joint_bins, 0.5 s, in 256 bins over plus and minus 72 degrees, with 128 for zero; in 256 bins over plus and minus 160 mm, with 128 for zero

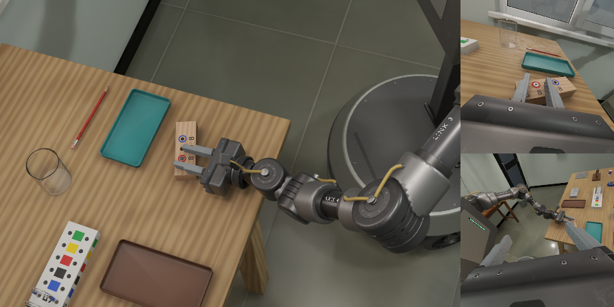R joints 81 58 -35 119 -63 37 -82, 442 -188 416, 7 91 -40, 99 -11 -8, 110. L joints 74 34 -121 87 31 -14 -100, 686 118 43, 75 -63 -21, -65 -76 -1, 31. Torso joints 679. Camera 657 813 1378, -4 -45 -89, -95 29 -10

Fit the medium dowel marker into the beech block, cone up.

128 128 128 128 128 128 128 255 154 138 128 152 89 117 147 115 128
